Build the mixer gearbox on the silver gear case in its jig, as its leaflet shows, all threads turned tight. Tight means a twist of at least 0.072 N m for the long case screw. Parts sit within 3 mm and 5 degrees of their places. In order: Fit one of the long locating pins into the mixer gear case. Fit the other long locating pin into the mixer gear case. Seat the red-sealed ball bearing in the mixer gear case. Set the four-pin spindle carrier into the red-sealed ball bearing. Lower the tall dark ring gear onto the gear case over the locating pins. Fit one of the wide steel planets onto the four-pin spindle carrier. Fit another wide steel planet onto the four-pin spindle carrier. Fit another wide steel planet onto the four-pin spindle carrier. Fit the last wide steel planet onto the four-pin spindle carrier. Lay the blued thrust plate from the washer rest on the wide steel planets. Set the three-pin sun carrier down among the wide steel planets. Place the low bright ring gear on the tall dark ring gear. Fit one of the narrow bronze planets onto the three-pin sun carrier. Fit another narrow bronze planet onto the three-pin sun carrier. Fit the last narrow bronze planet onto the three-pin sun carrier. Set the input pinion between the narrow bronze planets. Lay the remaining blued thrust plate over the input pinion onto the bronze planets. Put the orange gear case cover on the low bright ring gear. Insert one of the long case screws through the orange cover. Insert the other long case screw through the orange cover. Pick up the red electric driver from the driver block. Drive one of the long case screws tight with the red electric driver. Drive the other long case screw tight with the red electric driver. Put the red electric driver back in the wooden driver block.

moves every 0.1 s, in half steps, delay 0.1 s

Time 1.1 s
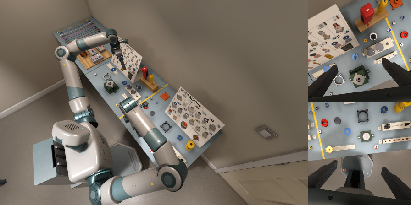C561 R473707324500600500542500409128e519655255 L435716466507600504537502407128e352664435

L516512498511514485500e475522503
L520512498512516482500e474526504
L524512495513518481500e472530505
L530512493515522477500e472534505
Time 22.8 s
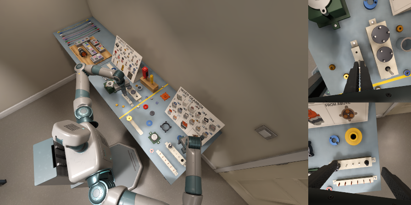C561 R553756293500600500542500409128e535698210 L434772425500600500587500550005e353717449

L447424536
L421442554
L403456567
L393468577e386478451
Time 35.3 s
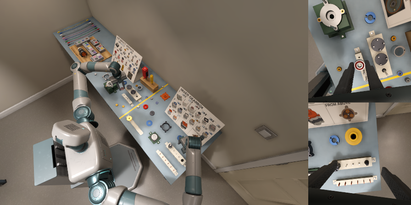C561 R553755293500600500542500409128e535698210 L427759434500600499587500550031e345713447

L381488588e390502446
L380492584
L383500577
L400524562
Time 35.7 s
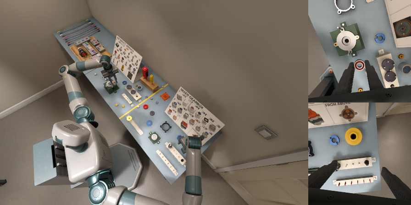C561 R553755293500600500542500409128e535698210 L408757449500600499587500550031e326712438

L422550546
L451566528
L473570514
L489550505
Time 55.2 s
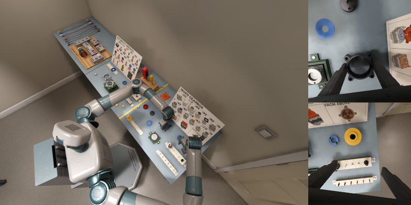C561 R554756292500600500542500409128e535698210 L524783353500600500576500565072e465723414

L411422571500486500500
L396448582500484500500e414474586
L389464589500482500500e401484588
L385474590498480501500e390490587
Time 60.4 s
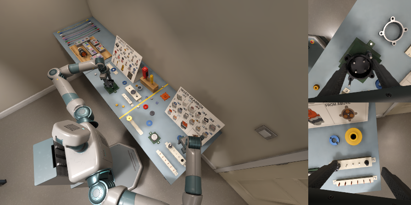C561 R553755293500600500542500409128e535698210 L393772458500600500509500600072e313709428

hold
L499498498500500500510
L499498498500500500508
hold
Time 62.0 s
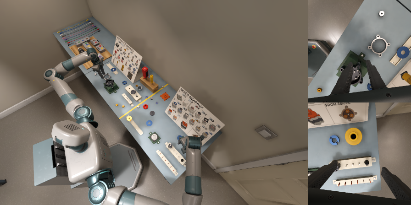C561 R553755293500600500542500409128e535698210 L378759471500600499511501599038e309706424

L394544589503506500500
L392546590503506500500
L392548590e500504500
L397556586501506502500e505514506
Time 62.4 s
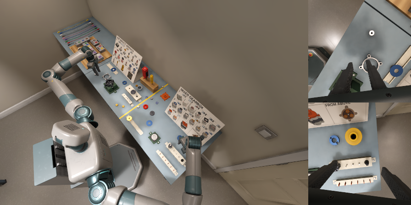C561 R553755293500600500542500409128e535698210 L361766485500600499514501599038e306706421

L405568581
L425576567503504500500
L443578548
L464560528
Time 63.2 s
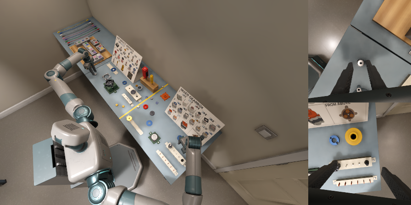C561 R553756293500600500542500409128e535698210 L343784501500600500517500599038e308709423

L499498498
hold
hold
L500496497
L501496494
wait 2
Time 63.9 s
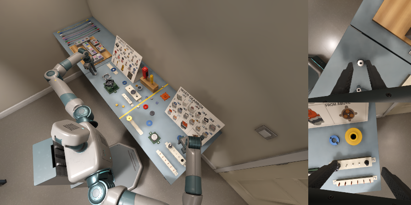C561 R553755293500600500542500409128e535697210 L344784500500600500517500599038e308709423

hold
L500502500500506500500
L500506500500510500500
L501514502500516500500
L501518502500518500500
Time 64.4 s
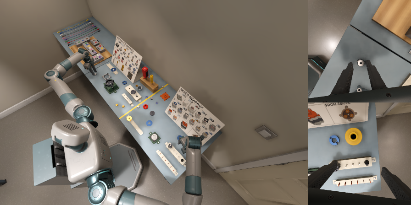C561 R553755293500600500542500409128e535697210 L344784500500600500519500598038e308709423

L501518502500516500500
L500516500
L499510498
L499504498
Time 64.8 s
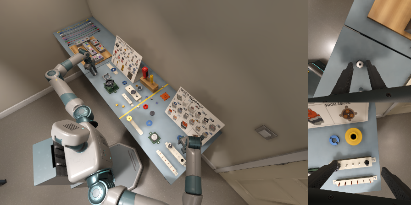C561 R553755293500600500542500409128e535697210 L344788501500600500528500596038e309709424

hold
hold
L499496498500500500462
hold
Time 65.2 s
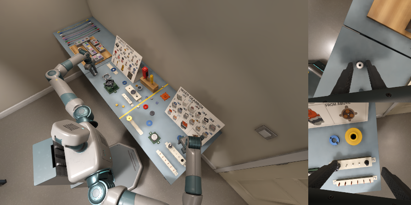C561 R553755293500600500542500409128e535697210 L344788501500600500528500596035e309710424

hold
L500498497
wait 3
L501474494
L506448491
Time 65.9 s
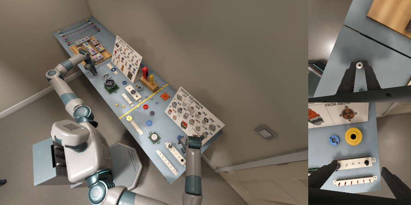C561 R553755293500600500542500409128e535697210 L344788501500600500528500596024e309709424

L521418478e493492493
L539402462500502500500
L559402445
L574412432500504500500
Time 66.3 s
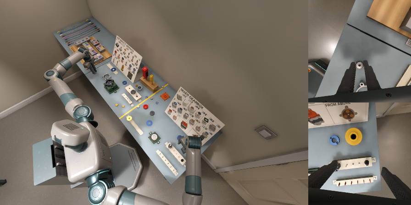C561 R553755293500600500542500409128e535697210 L347778499500600500528500596024e308708423

L584426422
L591438415499504498500e499496498
L596446411499504498500
L598448410499504498500
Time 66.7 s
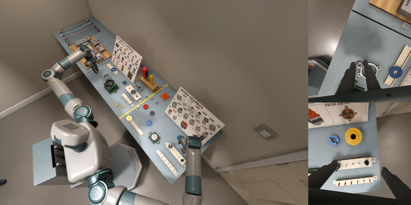C561 R553756293500600500542500409128e535697210 L360766488499600501530500595024e306705421

L598450410
L598452410497504500500
L596458414e531484527
L589468419499504498500
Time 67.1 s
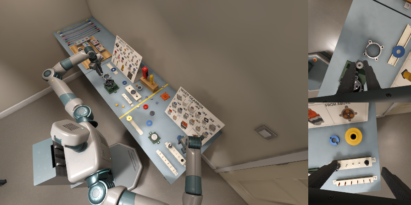C561 R553756293500600500542500409128e535697210 L376758474500600501532499595024e308705423

L573496433
L553524450499502498500
L529548469
L513558483
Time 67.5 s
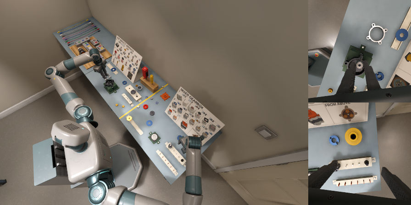C561 R553756293500600500542500409128e535697210 L388756463500600501534499594024e312703427

L504544492
hold
hold
hold
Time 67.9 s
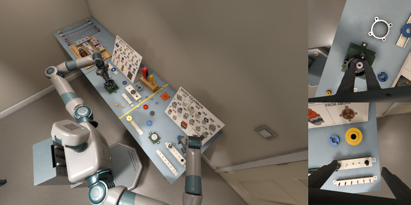C561 R553755293500600500542500409128e535697210 L390764461500600500534500594024e312703427

hold
L497500500
L497502500500498500500
L497506500500496500500
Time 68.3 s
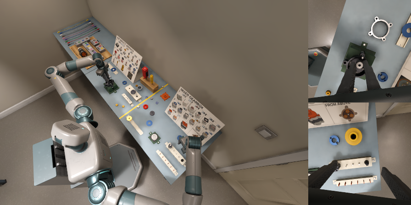C561 R553755293500600500542500409128e535697210 L390764461500600500534500594024e312703427

L497510500500494500500
L499514498
L499516498
L499514498
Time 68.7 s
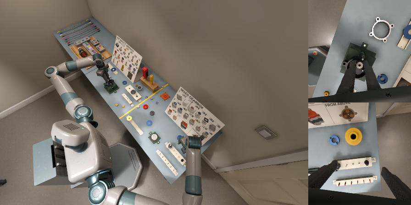C561 R553755293500600500542500409128e535697210 L390766462500600500531500595024e312703427

L498510497
hold
hold
L500498497
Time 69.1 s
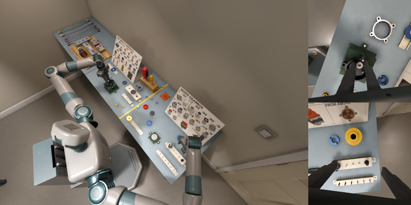C561 R553755293500600500542500409128e535697210 L390768462500600500531500595024e312703426

hold
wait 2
L499498498500500500510
L499498498500500500506
hold
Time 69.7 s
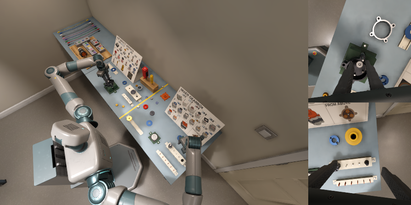C561 R553755293500600500542500409128e535697210 L390768462500600500531500595034e312703426

hold
L500494497
L500472497
L501446494e507506507
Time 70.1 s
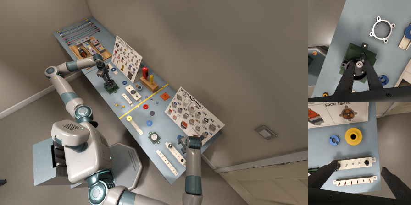C561 R553755293500600500542500409128e535697210 L390767462500600500531500595030e312703427

L509428489
L521424478500502500509
L547444456500504500500
L572470436500508500500
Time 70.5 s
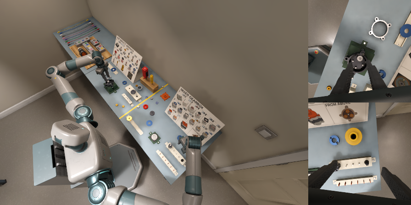C561 R553755293500600500542500409128e535697210 L393756459500600500532500595039e315703429

L594496418501508502500
L605510410500510500500
L609520405500508500500
L609524405500508500500
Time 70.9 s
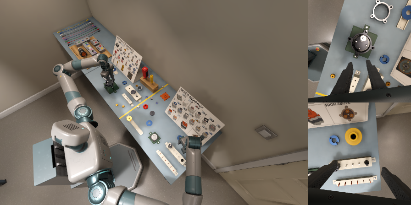C561 R553756293500600500542500409128e535697210 L407756448500600500536500593039e323705435

L608528403499508498500
L608530403499510498500
L609534405499510498500
L609534405499510498500
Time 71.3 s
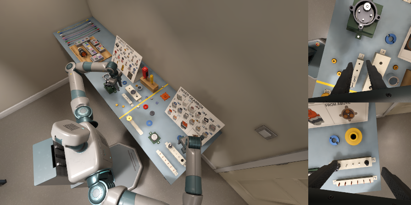C561 R553755293500600500542500409128e535697210 L425761433500600500540500592039e340710445

L609534405499510498500e656546538
L609534405500508500500e664544530
L609534405500508500500
L607538406500508500500
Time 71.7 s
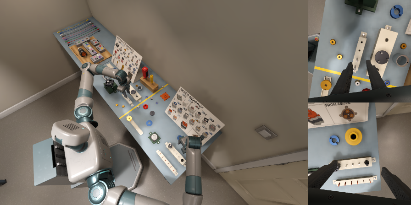C561 R553756293500600500542500409128e535697210 L445768416499600500545500589039e371720453

L599550412499508498500
L588566420499508498500
L567572439499506498500
L546568457
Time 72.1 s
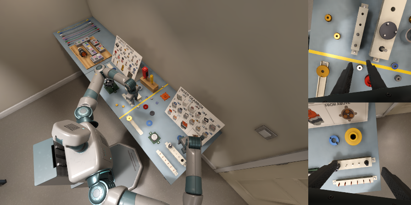C561 R553756293500600500542500409128e535697210 L459776405499600500549500587039e389726453

L522548476
L509526489500502497500
hold
hold
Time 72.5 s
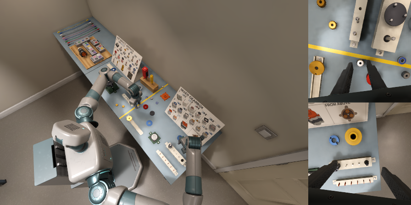C561 R553755293500600500542500409128e535697210 L463784401500600500550500587039e397732451

hold
L500506500
L501514502
L501522502
L500524503
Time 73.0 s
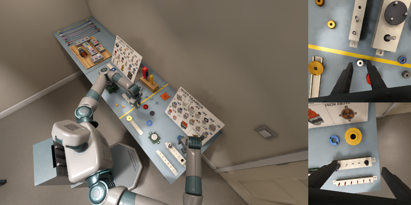C561 R553756293500600500542500409128e535697210 L464785401500600500550500586039e397732451

L498518501
hold
L499502498500500500500
hold
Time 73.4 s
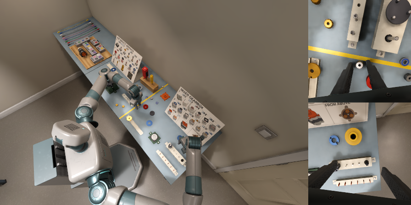C561 R553756293500600500542500409128e535697210 L464788401500600500550500586039e396734451

L499498498500500500462
hold
hold
hold
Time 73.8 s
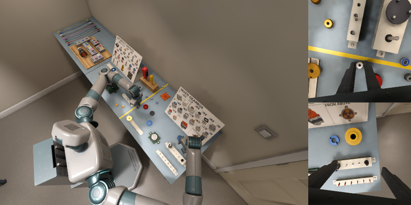C561 R553756293500600500542500409128e535697210 L464788401500600500550500586024e396734451

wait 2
L496474501
L491448504
L476418518500502500500
L456402532500504500500
L435404550500506500500
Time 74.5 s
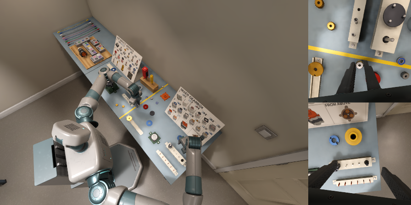C561 R553756293500600500542500409128e535697210 L462782402500600500550500586024e395731451

L415416564501508502500
L402436573501508502500
L397450579501508502500
L394458581498508501500
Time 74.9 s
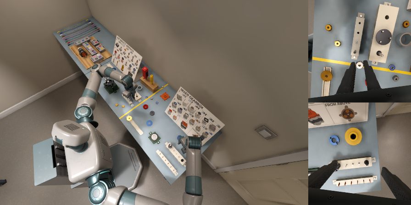C561 R553756293500600500542500409128e535697210 L451768411501600500554500584024e380722453

L392462583500508500500
L392462583500508500500
L392462583501510502500
L392462583501510502500
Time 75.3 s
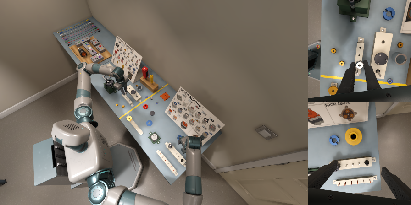C561 R553755293500600500542500409128e535697210 L434762425501600500558500582024e354715450

L392462583501510502500
L390464584501508502500e388470447
L390466584501508502500e399472445
L394474581501508502500e410480447
